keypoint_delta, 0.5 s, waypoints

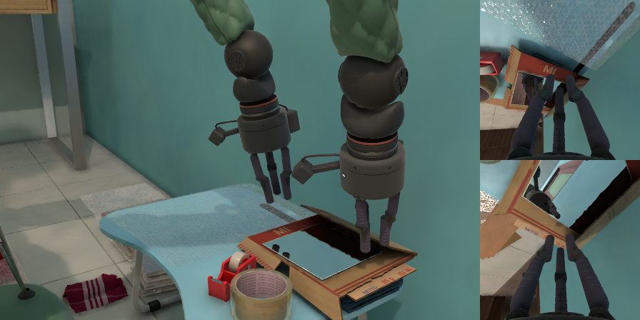R 190 306 607, 13 97 20, -32 -15 94, 22. L 65 296 760, 21 97 7, -3 -7 100, 23. Camera 649, 0 30 95, 100 0 0

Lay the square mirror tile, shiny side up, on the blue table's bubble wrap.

R498521508505499506507497506 L527532486517496500508498501
